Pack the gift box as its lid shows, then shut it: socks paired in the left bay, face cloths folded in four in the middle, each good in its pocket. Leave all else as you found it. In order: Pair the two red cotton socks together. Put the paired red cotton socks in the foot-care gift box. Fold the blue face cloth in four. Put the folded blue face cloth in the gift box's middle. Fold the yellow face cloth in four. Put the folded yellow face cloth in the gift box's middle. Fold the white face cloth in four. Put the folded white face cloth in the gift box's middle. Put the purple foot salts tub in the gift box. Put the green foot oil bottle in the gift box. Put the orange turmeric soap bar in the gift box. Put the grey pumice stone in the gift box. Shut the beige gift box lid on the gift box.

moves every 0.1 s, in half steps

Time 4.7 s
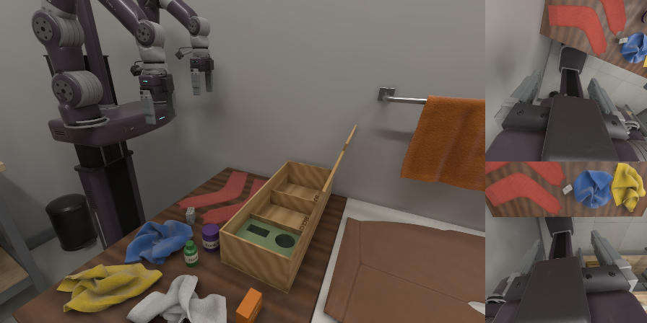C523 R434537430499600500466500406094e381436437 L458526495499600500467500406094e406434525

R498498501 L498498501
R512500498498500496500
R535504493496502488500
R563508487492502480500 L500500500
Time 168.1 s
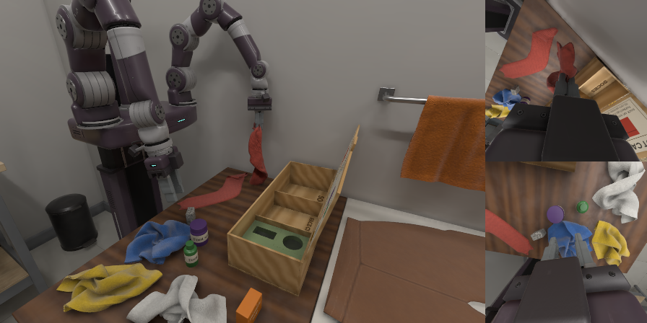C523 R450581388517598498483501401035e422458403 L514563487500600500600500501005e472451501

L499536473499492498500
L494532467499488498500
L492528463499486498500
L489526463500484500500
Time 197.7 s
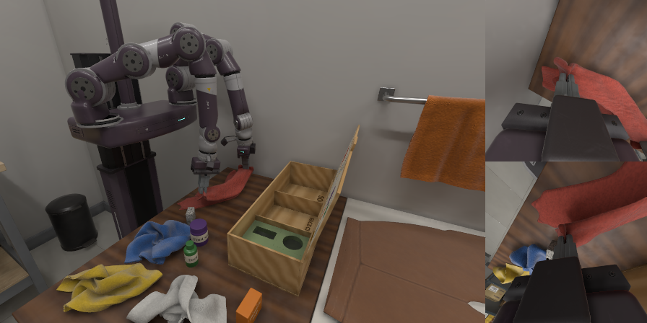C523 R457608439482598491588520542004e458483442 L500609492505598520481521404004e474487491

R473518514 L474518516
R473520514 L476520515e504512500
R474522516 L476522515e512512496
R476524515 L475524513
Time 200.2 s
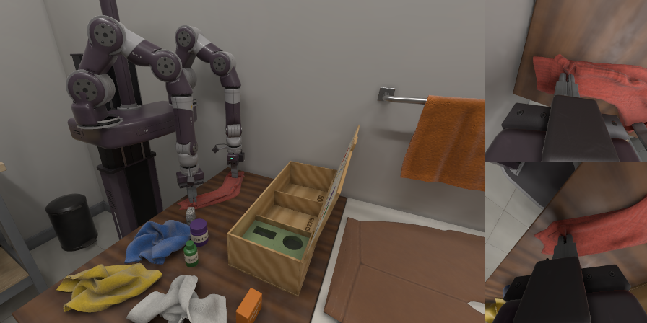C523 R446624446500600500591500542004e439498444 L487624499500600501480501402004e478498501

L497500499498500501500
L497500499
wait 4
R497500499 L497500499
hold
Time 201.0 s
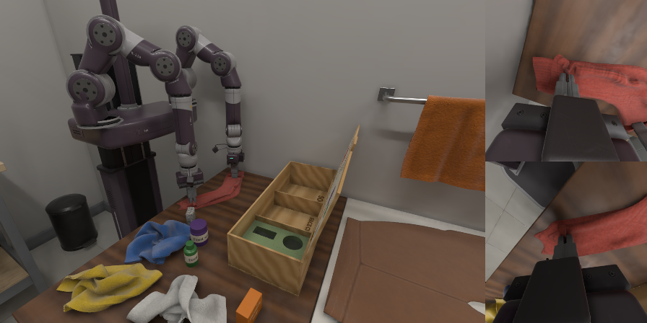C523 R446624446499600500591501542004e438498444 L487625499500600500480500402004e478498501

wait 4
R497500499
hold
R497500499499500498510 L496500502500500500510
R494500497499500498507 L498500505500500500507
R491500496500500500503 L499498507500500500504
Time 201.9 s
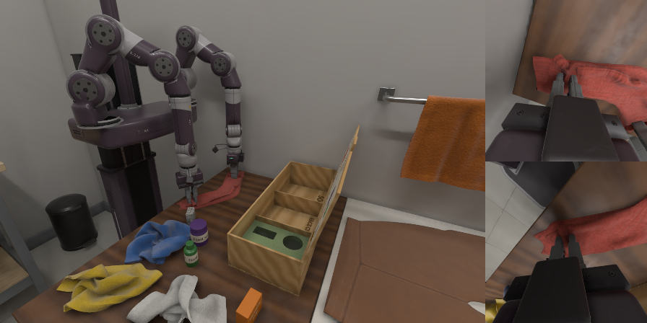C523 R445624446500600499591500542011e437498444 L487625500500600500480500402014e478498501

R491500496 L499498507
R492500497500500500508 L501500506500500500507
R492498497 L499500507
R492498497500500500506 L499498507499500498506
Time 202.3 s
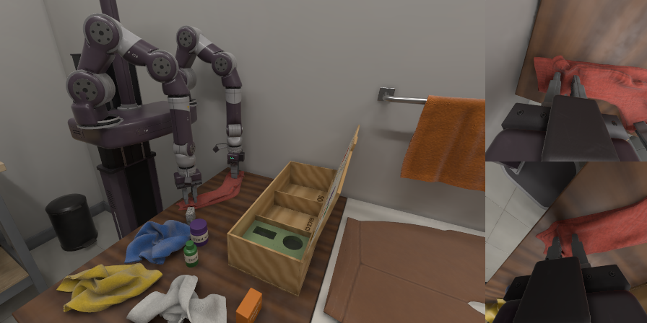C523 R444624445500600500591500542024e436498443 L487625501499600500480500402024e479498503

R489500497 L499498507
R489500497502500499507 L499500507502500499507
R491500496 L499500507
R494498497500500500500 L501500506
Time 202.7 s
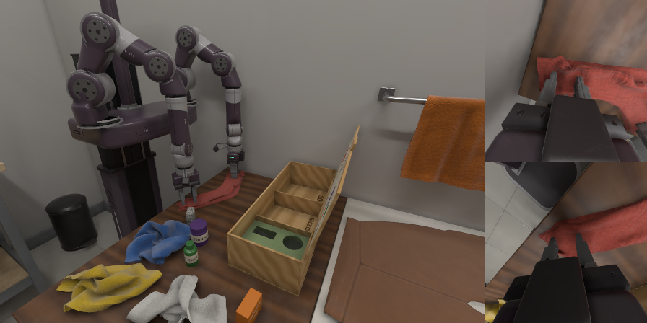C523 R443624445500600500591500542036e434498442 L487625503500600500480500402036e478498504

L499500503500500500500
hold
L498498501
hold
hold
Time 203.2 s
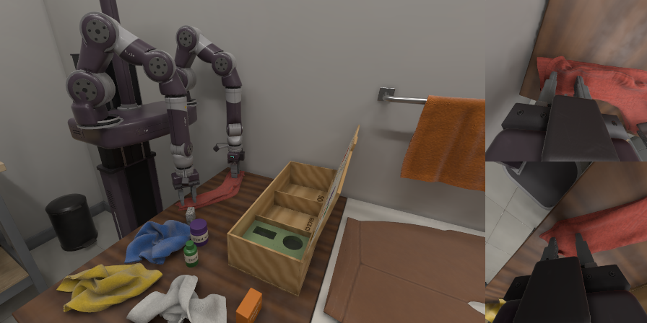C523 R442624444500600500591500542036e434498442 L487625503500600500480500402036e479498504

hold
R499482498 L497482499
R501460497 L496460497
R500442491500504500500 L495440491
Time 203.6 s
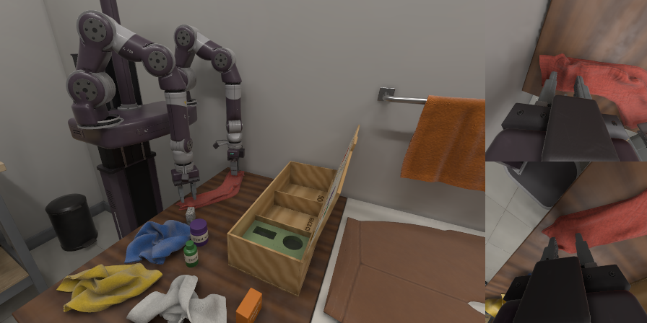C523 R442619444500600500591500542036e434494442 L487619503500600500480500402036e478494504

R499434485500508500500 L495434487500502500500
R498444479500518500500 L496448484500504500500
R498464474500528500500 L496468484500504500500
R498474467500534500500 L497478481500504500500
